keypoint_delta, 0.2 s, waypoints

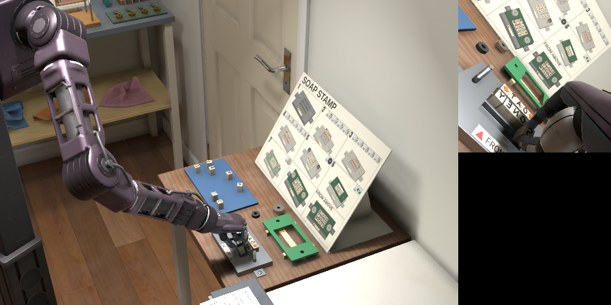R -3 1097 1186, 28 96 -8, 89 -23 40, 3, tips 13 28 104, 14 50 105, 6 38 53, -8 35 48, -18 34 43. Base. Camera 1140, -1 57 82, 100 3 0

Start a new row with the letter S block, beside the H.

R498502499505500502497502498t501512496i502489496m500499501r500500500l501499500 B500500500
